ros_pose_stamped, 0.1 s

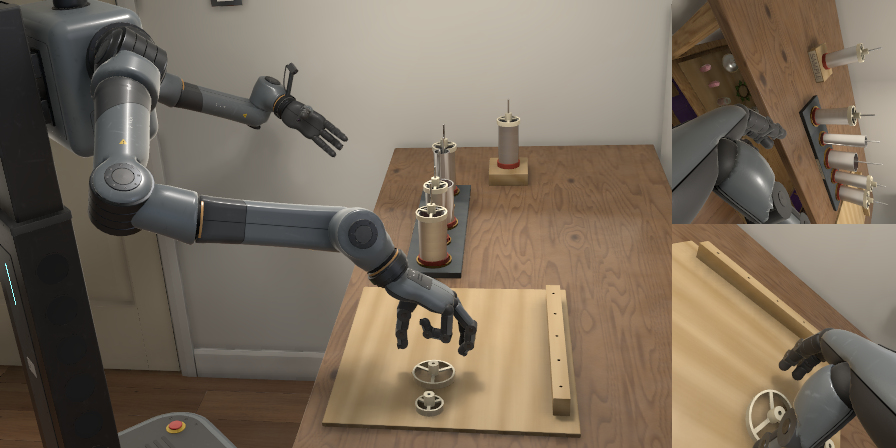R 271 -718 63, 0 0 -100, 68 -73 0, 78, tips 17 -1 124, 28 94 125, 6 94 125, -13 40 66. L 632 95 137, -33 -94 3, -68 26 68, 96, tips 17 13 122, 29 -106 123, 6 -107 125, -18 -107 121. Base. Camera -513 -1656 821, 50 76 -41, 81 -58 -8
right_pose: {position: {x: 0.2713, y: -0.7176, z: 0.0630}, orientation: {x: -0.930, y: -0.367, z: 0.000, w: 0.001}}
right_gripper: {position: 0.0779}
right_thumb: {thumb_x: 0.0170, thumb_y: -0.0006, thumb_z: 0.1238}
right_index: {index_x: 0.0279, index_y: 0.0937, index_z: 0.1248}
right_middle: {middle_x: 0.0056, middle_y: 0.0940, middle_z: 0.1245}
right_ring: {ring_x: -0.0131, ring_y: 0.0402, ring_z: 0.0663}
left_pose: {position: {x: 0.6322, y: 0.0950, z: 0.1369}, orientation: {x: 0.583, y: -0.381, z: 0.169, w: 0.697}}
left_gripper: {position: 0.0960}
left_thumb: {thumb_x: 0.0169, thumb_y: 0.0126, thumb_z: 0.1220}
left_index: {index_x: 0.0291, index_y: -0.1060, index_z: 0.1235}
left_middle: {middle_x: 0.0056, middle_y: -0.1069, middle_z: 0.1246}
left_ring: {ring_x: -0.0180, ring_y: -0.1070, ring_z: 0.1210}
base: {forward: 0.0000, left: 0.0000, turn_left: 0.000}

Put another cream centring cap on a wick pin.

right_pose: {position: {x: 0.2623, y: -0.7273, z: 0.0591}, orientation: {x: -0.930, y: -0.367, z: 0.001, w: 0.000}}
right_thumb: {thumb_x: 0.0172, thumb_y: -0.0009, thumb_z: 0.1239}
right_index: {index_x: 0.0279, index_y: 0.0935, index_z: 0.1248}
right_middle: {middle_x: 0.0056, middle_y: 0.0934, middle_z: 0.1245}
right_ring: {ring_x: -0.0133, ring_y: 0.0399, ring_z: 0.0662}
left_pose: {position: {x: 0.6321, y: 0.0953, z: 0.1368}, orientation: {x: 0.583, y: -0.381, z: 0.169, w: 0.697}}
base: {forward: 0.0000, left: -0.0001, turn_left: 0.000}
